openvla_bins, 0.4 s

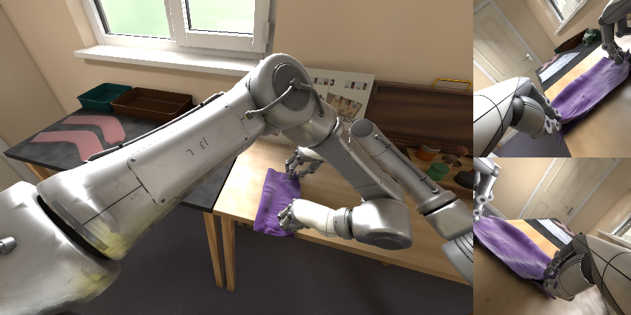R 196 60 726, -33 67 67, -93 -35 -11, 2, tips 17 42 134, 25 61 135, 7 60 135, -11 43 69. L 142 184 583, -30 60 74, 83 54 -10, 0, tips 17 -43 135, 26 -55 136, 6 -55 136, -11 -44 68. Base. Head 17 41. Camera 549, 0 -75 -66

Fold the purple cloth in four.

124 126 127 128 128 128 45 127 122 128 128 135 128 128 135 128 128 128 128 125 126 128 128 128 128 17 127 134 127 127 119 126 129 121 128 128 129 130 128 128 128 128 128
